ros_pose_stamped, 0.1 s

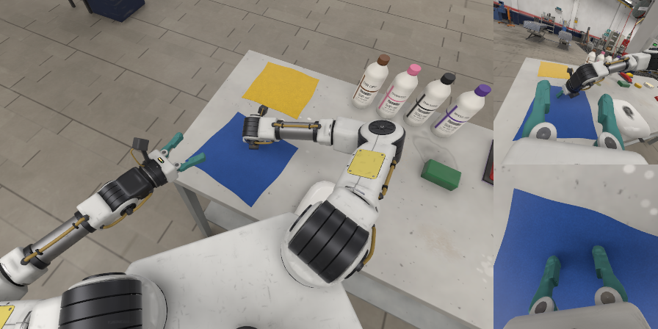R 499 -211 17, 41 -17 -89, -38 -92 0, 49. L 381 4 237, 46 -89 -7, -89 -46 2, 72. Camera 5 -20 772, 47 -15 -87, -31 -95 0
right_pose: {position: {x: 0.4988, y: -0.2113, z: 0.0173}, orientation: {x: 0.955, y: -0.189, z: 0.225, w: 0.043}}
right_gripper: {position: 0.0489}
left_pose: {position: {x: 0.3809, y: 0.0043, z: 0.2368}, orientation: {x: 0.630, y: -0.372, z: 0.578, w: 0.361}}
left_gripper: {position: 0.0720}

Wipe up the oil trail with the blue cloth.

right_pose: {position: {x: 0.4866, y: -0.2251, z: 0.0145}, orientation: {x: 0.938, y: -0.262, z: 0.217, w: 0.060}}
right_gripper: {position: 0.0490}
left_pose: {position: {x: 0.3810, y: 0.0040, z: 0.2366}, orientation: {x: 0.629, y: -0.373, z: 0.579, w: 0.361}}
